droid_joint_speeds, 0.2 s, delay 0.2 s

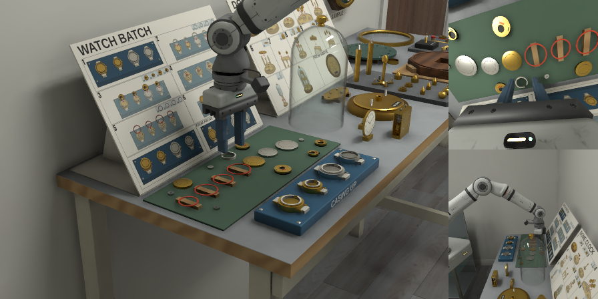R joints -32 51 76 0 54 24, 610 347 43, -1 -1 -100, -14 99 -1, 38. Torso joints 530. Camera -326 1073 565, 73 -55 -41, -61 -80 -1

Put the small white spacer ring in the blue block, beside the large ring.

[0.00, 0.02, -0.02, -0.01, 0.01, -0.05, 0.65, 0.000]
